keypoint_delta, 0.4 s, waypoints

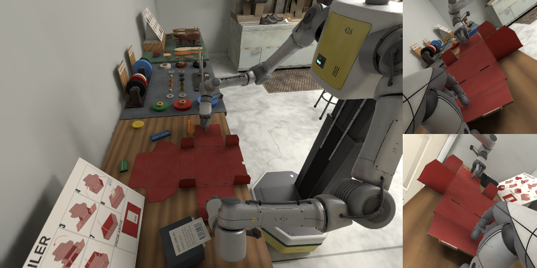R 17 704 858, -3 97 -23, -12 -23 -97, 27, tips 15 21 122, 17 81 123, 7 47 80, -11 43 72. L 43 704 349, -5 97 22, 22 23 -95, 27, tips 15 -21 122, 17 -81 124, 7 -47 80, -11 -44 71. Base. Camera 715, -2 65 76, 100 2 0

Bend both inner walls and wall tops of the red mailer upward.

R499480462503499532502509521t500500500i500499500m500500500r500500500 L495479538507499477509511470t500499500m500500500r500500500 B500500500
